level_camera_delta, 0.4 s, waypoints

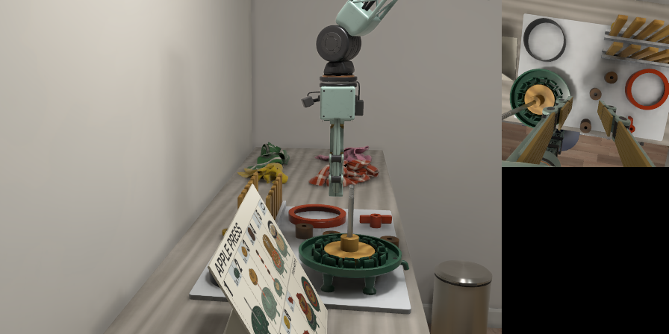R 208 370 1435, 0 100 -2, 15 2 99, 66. Base. Camera 558, 0 22 97, 100 1 0

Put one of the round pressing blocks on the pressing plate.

R498614539502500501500 B500500500
